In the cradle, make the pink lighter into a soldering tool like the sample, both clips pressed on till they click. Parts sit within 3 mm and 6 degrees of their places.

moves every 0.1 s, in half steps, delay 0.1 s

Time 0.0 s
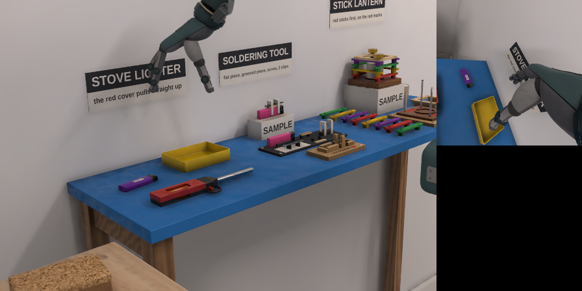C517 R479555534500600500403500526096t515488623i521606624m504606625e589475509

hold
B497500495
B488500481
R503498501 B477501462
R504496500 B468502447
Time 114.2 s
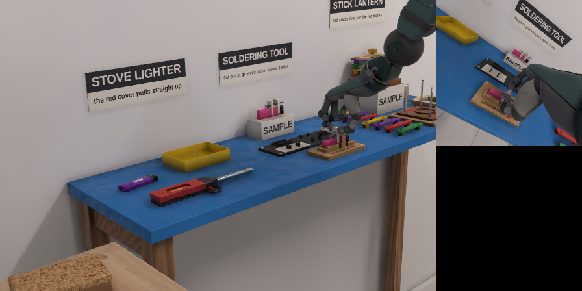C517 R560589552482598496442493581004t518533606i519559608m506545563e626468499

hold
hold
hold
Rt501503499i501495498
Rt500501499i500498499
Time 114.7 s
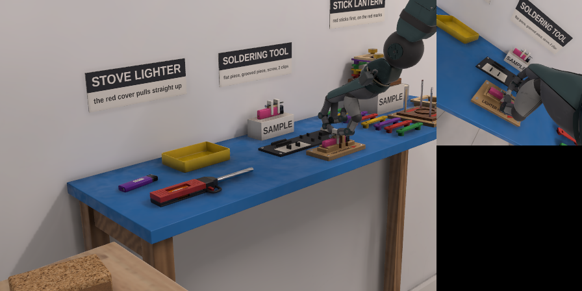C517 R560589552482598496442493581004t518533606i519559608m506545563e626468499

Rt500499500i500501500
Rt500497500i500503500
Rt500494500i500505500
Rt499494500i499507499m500499505
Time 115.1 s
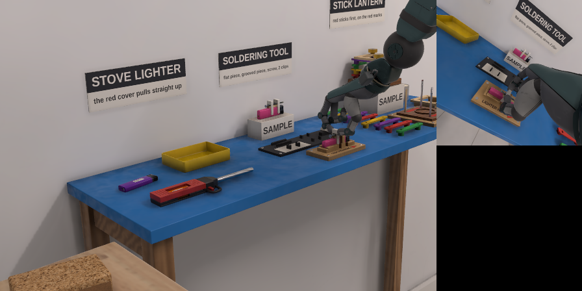C517 R560589552482598496442493581007t518531606i519561608m506545563e626468499

Rt500498500i499504499m500498507
Rm500498507
Rt500501500m500500506
R500496500m500501504
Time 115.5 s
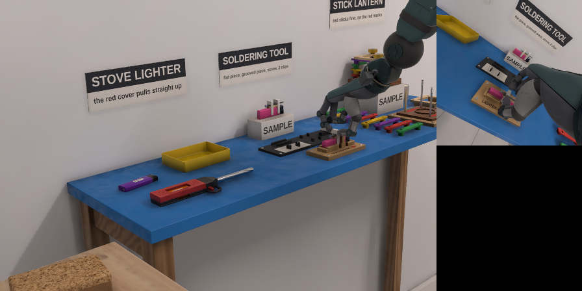C517 R560589552482598496442493581012t518528606i518566607m506542570e626468499

R500488500m500501503
R500480500
R501478502
R500482512502500499500
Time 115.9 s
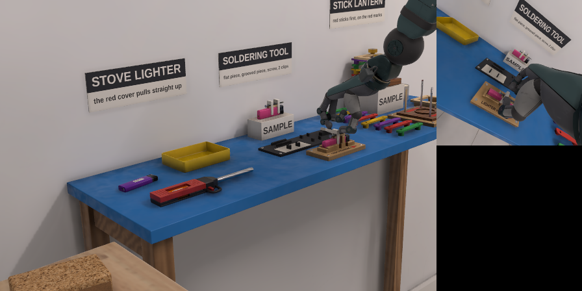C517 R560586552482598496442493581012t517528606i518566607m506543574e629467497

R499490524501500497500
R498496542501502494500
R499500558503502493500
R500504574505502492500
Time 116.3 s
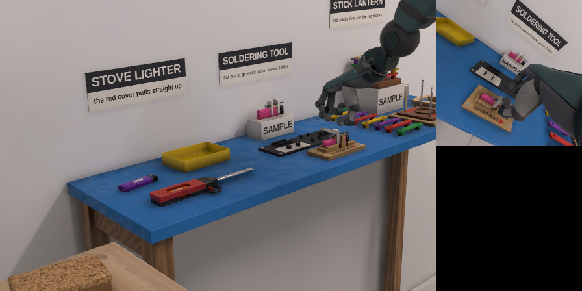C517 R560584559485599497443494582012t517528606i518566607m506543574e627468500

R499508588505502492500
R500518585505502492500
R501524575505500492500
R502524551
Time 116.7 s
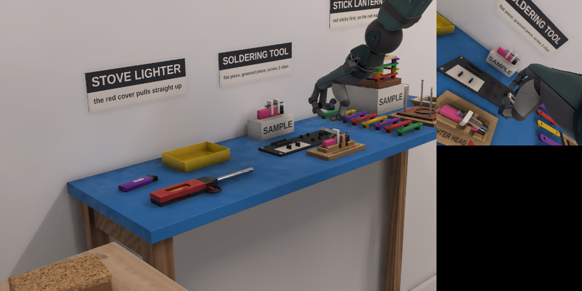C517 R559587576491600500443495582012t517528606i518566607m506543574e621473510

R503520527
R503512512502500499500
R502506506
hold
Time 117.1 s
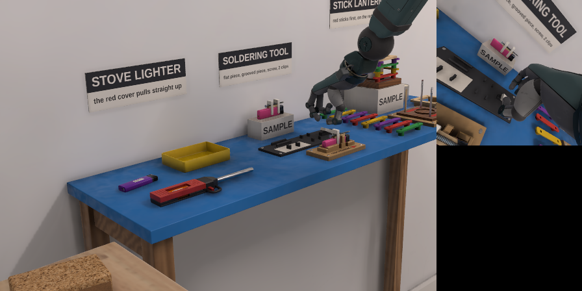C517 R559591582493600501443495582012t517528606i518566607m506543574e620475514

hold
hold
R502502499
R502508499
R501518497500498500500
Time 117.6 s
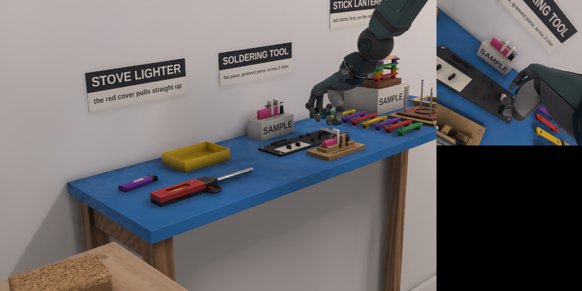C517 R559591582493600501443495582012t517528606i518566607m506543574e619475514

R499524498502498499500
R500520500502498499500
R500514500
R500508500
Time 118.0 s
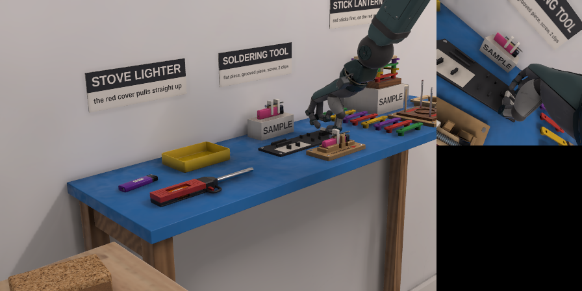C517 R559596582493600502442495581012t517528606i518566607m506543574e618477516

hold
hold
hold
R500502500
R501504502
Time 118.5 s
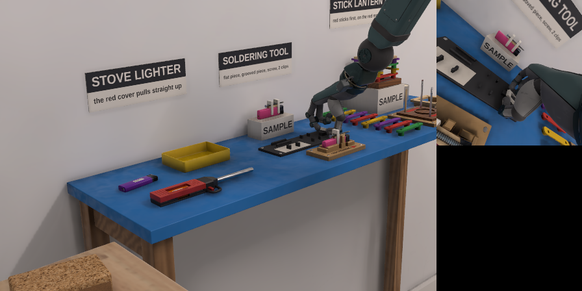C517 R559597582493600502442495581012t517528606i518566607m506543574e617477516

hold
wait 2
Rt500505500i500495500
hold
Ri500495500
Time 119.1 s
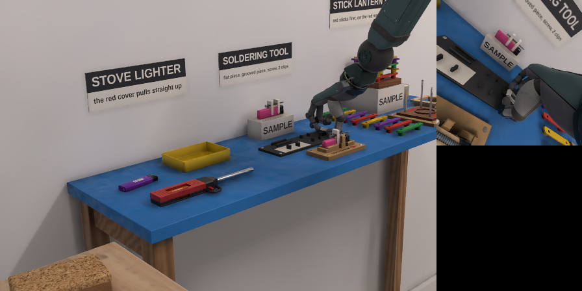C517 R559597582493600502442495581009t517530606i518564608m506543574e617478517

Ri500495500
Rt500498500i501495500
Ri500499500
Rt500501499i500499499m500500499
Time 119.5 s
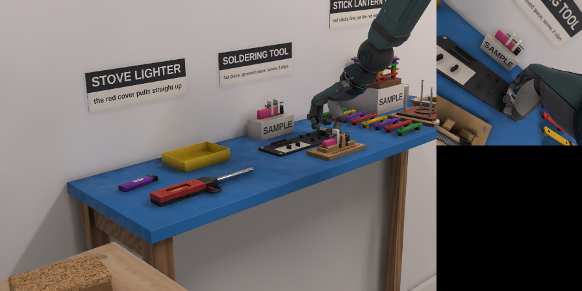C517 R559597582493600502442495581006t517531607i518559608m506543574e617478517

Rm500500497
R500498500t501503499i501497499
R500492500m500500497
R500478500m500500497
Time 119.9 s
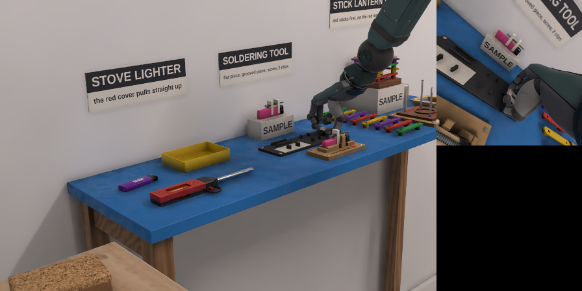C517 R559597582493600502442495581004t518532606i519559608m506544571e617477516

R500460500t500502500i500497499m500500497
R493452485499500503500m500500497
R482458457497500507500t499502499
R472474430493502512500
